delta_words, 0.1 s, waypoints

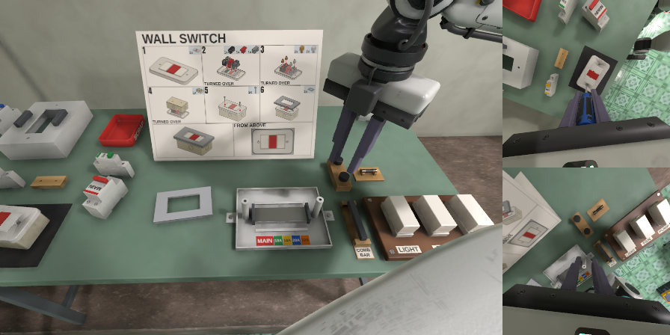R 169 309 297, 0 100 0, 69 0 -72, 26. L -527 304 233, 0 100 1, 56 0 -83, 25. Base. Head -25 48. Camera 456, 0 74 67, 100 0 0

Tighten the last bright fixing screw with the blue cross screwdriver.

R left 1 cw 1 L right 1 up 1 near 1 tipnear 1 ccw 27 close 25 B500500500 E500500
